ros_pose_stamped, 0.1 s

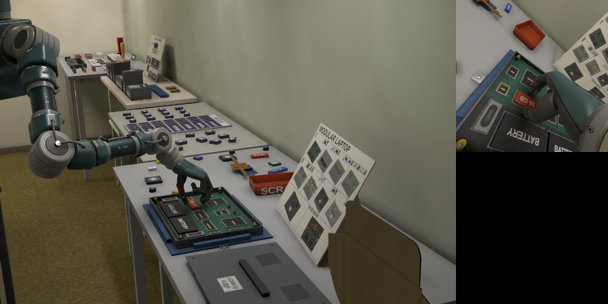R 350 -453 39, 0 0 -100, 85 -53 -1, 36, tips 15 21 124, 23 72 126, 6 72 125, -10 42 64, -21 39 59. Base. Camera -902 -1751 704, 71 65 -28, 67 -74 -4
pose: {position: {x: 0.3495, y: -0.4531, z: 0.0393}, orientation: {x: -0.876, y: -0.483, z: 0.001, w: 0.003}}
gripper: {position: 0.0361}
thumb: {thumb_x: 0.0153, thumb_y: 0.0211, thumb_z: 0.1240}
index: {index_x: 0.0234, index_y: 0.0725, index_z: 0.1257}
middle: {middle_x: 0.0064, middle_y: 0.0718, middle_z: 0.1249}
ring: {ring_x: -0.0103, ring_y: 0.0416, ring_z: 0.0645}
little: {little_x: -0.0215, little_y: 0.0391, little_z: 0.0589}
base: {forward: 0.0000, left: 0.0000, turn_left: 0.000}

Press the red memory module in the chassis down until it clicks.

pose: {position: {x: 0.3520, y: -0.4557, z: 0.0440}, orientation: {x: -0.874, y: -0.487, z: -0.005, w: -0.009}}
gripper: {position: 0.0360}
thumb: {thumb_x: 0.0151, thumb_y: 0.0212, thumb_z: 0.1240}
index: {index_x: 0.0235, index_y: 0.0729, index_z: 0.1253}
middle: {middle_x: 0.0063, middle_y: 0.0720, middle_z: 0.1250}
ring: {ring_x: -0.0104, ring_y: 0.0410, ring_z: 0.0648}
base: {forward: 0.0000, left: -0.0001, turn_left: 0.000}
